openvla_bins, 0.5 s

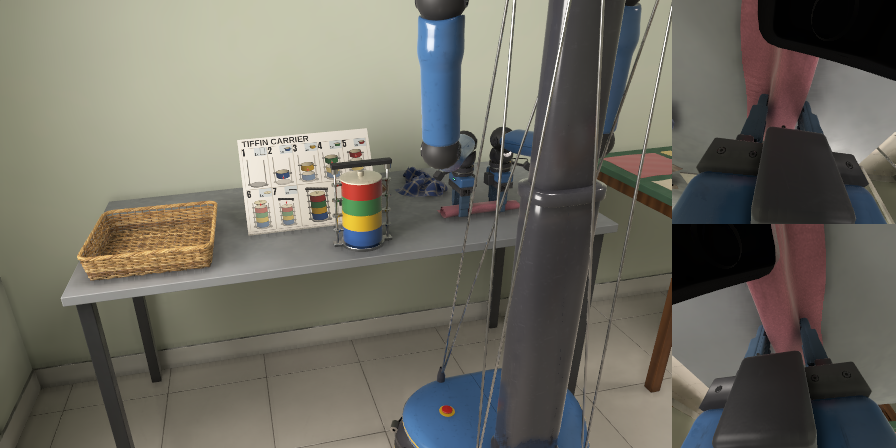R 527 -61 1759, 4 91 41, -19 -40 90, 44. L 401 -46 1736, 4 91 42, 20 40 -89, 44. Base. Camera 715, -4 -91 -42

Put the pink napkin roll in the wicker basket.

128 128 128 128 128 128 95 128 128 128 128 128 128 105 128 128 128
